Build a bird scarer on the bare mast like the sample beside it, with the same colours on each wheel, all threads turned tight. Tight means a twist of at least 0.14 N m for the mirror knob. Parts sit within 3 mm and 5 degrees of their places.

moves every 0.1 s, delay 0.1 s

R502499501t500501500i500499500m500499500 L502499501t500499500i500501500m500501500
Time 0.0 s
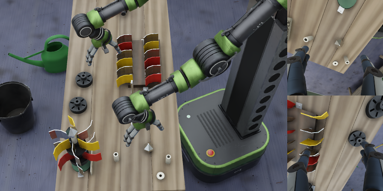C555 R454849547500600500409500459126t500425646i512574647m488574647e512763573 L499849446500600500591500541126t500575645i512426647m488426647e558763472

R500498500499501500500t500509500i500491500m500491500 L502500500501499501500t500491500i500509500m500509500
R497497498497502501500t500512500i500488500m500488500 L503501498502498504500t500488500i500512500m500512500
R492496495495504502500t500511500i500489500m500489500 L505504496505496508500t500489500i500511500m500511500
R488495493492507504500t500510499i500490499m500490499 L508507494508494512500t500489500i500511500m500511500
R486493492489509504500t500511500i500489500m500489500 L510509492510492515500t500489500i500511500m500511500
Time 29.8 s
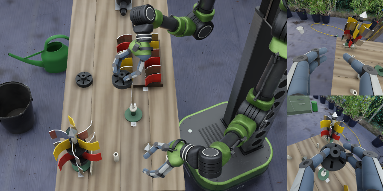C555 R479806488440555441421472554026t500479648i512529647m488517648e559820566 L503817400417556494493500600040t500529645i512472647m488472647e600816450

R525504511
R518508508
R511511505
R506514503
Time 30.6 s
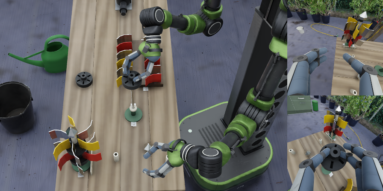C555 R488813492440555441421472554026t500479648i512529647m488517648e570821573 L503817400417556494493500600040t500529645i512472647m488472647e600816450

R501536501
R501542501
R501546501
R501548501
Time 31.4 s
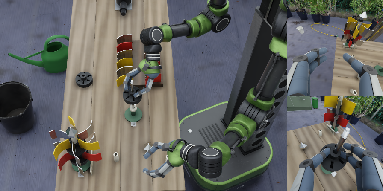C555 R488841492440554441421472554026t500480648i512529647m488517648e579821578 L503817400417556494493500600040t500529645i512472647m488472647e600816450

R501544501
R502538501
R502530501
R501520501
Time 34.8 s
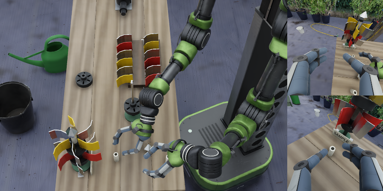C555 R475865439426555461438468572037t500472646i512526647m488526647e553814545 L503817400417556494493500600040t500529645i512472647m488472647e600816450

R495500496
hold
hold
hold
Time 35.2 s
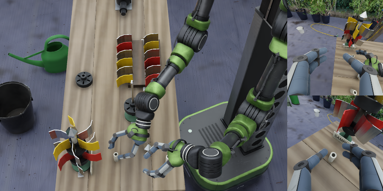C555 R472865436426555461438468572037t500472646i512526647m488526647e550812541 L503817400417556494493500600040t500529645i512472647m488472647e600816450

hold
hold
R500499502
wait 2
R500502501
R500505500
R501512500
R501517500500501500500
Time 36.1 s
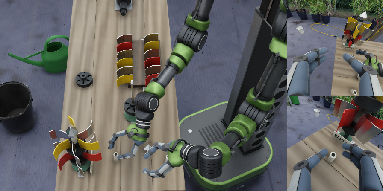C555 R471866437426555461438468572037t500472646i512526647m488526647e550812541 L503817400417556494493500600040t500529645i512472647m488472647e600816450

R501520500
R501520500
R501517500
R501513501
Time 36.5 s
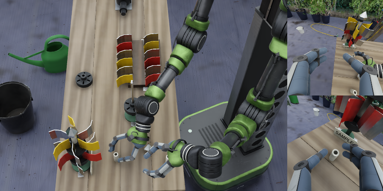C555 R471872436426555462439468572037t500472646i512526647m488526647e549811539 L503817400417556494493500600040t500529645i512472647m488472647e600816450

hold
hold
hold
hold
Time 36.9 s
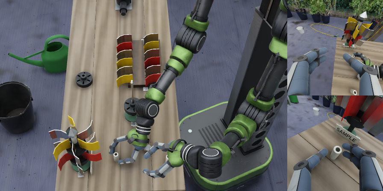C555 R471876436426555462439468572037t500472646i512526647m488526647e548810538 L503817400417556494493500600040t500529645i512472647m488472647e600816450

Rt500506501m500496501
hold
Rt500507500m500496501
Rt500508499m500495500
Rt500508499m500494500
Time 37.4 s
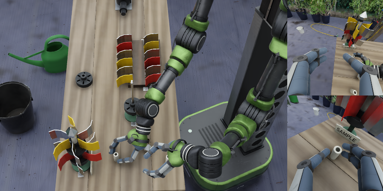C555 R471876436426555462439468572029t500478646i512526647m488523648e548810538 L503817400417556494493500600040t500529645i512472647m488472647e600816450

Rm500494500
Rm500494499
Rm500493499
Rm500493498
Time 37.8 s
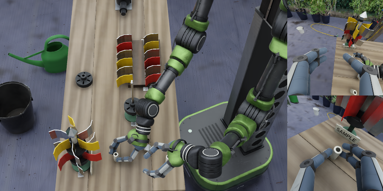C555 R471875436426555462439468572019t500485646i512526647m488517648e548810538 L503817400417556494493500600040t500529645i512472647m488472647e600816450

Rt500502499m500492498
Rt500504499m500492498
Rt500505499
Rt500507498
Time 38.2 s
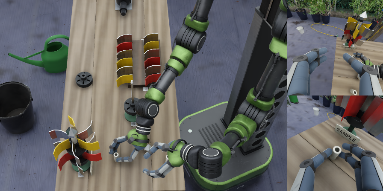C555 R471875436426555462439468572019t500484646i512526647m488514647e548810538 L503817400417556494493500600040t500529645i512472647m488472647e600816450

Rt500508498
R500498501 L501497501
R500492501e499492499 L501492501e499492499
R500483501e499483499 L501483501e499484499
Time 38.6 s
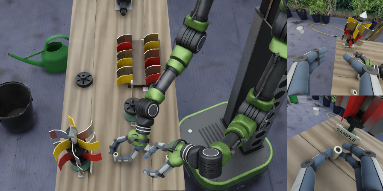C555 R471875436426555462439468572017t500486646i512526647m488515648e548810538 L503817400417556494493500600040t500529645i512472647m488472647e600816450

R501473501e500476500 L500474502e499476499
R501467502e500473501 L501467502e498472498
R501467502e500472500 L501467502e498471498
R501468502e500472500 L501468502e498471498
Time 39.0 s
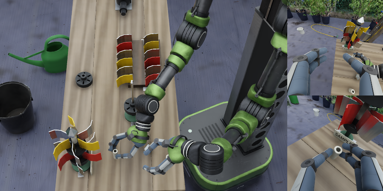C555 R471867436426555462439468572017t500487646i512526647m488515648e548804538 L503809400417556494493500600040t500529645i512472647m488472647e600810450

R500471501e499471499 L500471501e499472499
R500471501e499472499 L500471501e499472499
R500473501e499472498 L500473501e499472499
R501473501e499472498 L501473502e499473499
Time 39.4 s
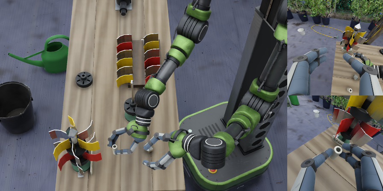C555 R471858436426555462439468572017t500487646i512526647m488515648e548795538 L503799400417556494493500600040t500529645i512472647m488472647e599801449

R501476501e498471497 L501476502e500473500
R501483501e498475496 L501483502e501478501
hold
hold
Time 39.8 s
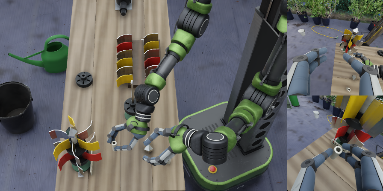C555 R471851436426555462439468572017t500487646i512526647m488515648e548786538 L503792400417556494493500600040t500529645i512472647m488472647e600793450

hold
hold
R502493507500501501500
R504487514500502501500
R508476524500505500500
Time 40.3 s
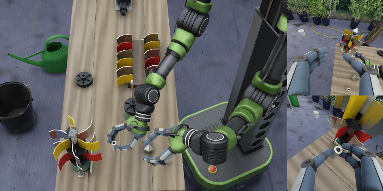C555 R471850436426555462439468573017t500487646i512526647m488515648e548785538 L503792400417556494493500600040t500529645i512472647m488472647e600791450

R511467534500507500500
R513459541500509500500
R514456545500510500500
R515454546500511500500
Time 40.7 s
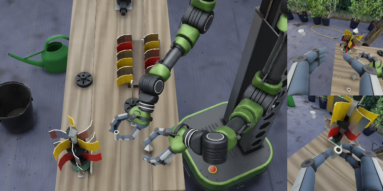C555 R474842445424555467444468576017t500487646i512526647m488515648e555791548 L503792400417556494493500600040t500529645i512472647m488472647e600791450

R515454547500511501500
R515454547500511501500
R514454547500510501500
R514454546500510500500
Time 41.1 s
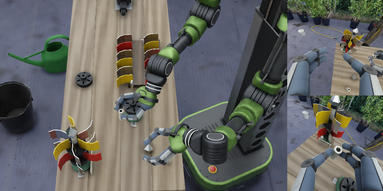C555 R479827460420555476453468582017t500487646i512526647m488515648e563795560 L503792400417556494493500600040t500529645i512472647m488472647e600791450

R514454546500510500500
R515454546500511500500
R514455546500511500500
R514458543500510501500
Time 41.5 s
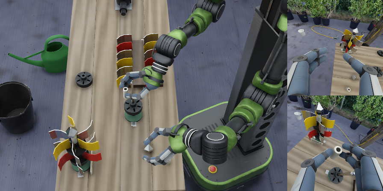C555 R484812475418555484462468587017t500487646i512526647m488515648e569796569 L503792400417556494493500600040t500529645i512472647m488472647e600791450

R512462538500509501500
R509471529500507500500
R506480520500505500500
R504489512
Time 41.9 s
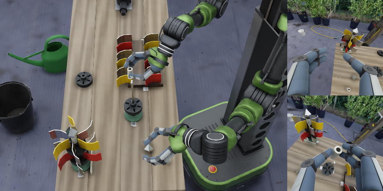C555 R487801487417555492470468590017t500487646i512526647m488515648e573796575 L503792400417556494493500600040t500529645i512472647m488472647e600791450

R502495506
hold
hold
R501504501501500500500
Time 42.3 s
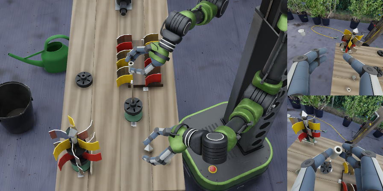C555 R488797491417555495473468591017t500487646i512526647m488515648e574796575 L503792400417556494493500600040t500529645i512472647m488472647e600791450

R501510501
R500519501503500500500
R500526501503500500500
R500528500503500500500
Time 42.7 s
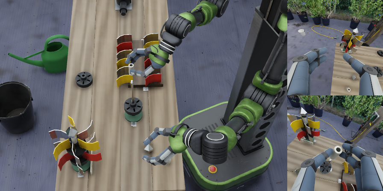C555 R488801491417555496473466590017t500487646i512526647m488515648e574796576 L503792400417556494493500600040t500529645i512472647m488472647e600791450

R501528501503500500500
R501524501
R501520501
R501517501
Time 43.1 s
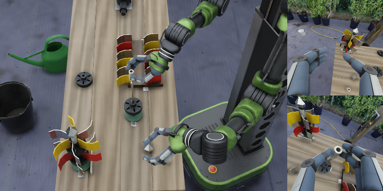C555 R488810490417555498473463589017t500487646i512526647m488515648e575796577 L503792400417556494493500600040t500529645i512472647m488472647e600791450

R501517501
R501522501
R501529501
R501538502
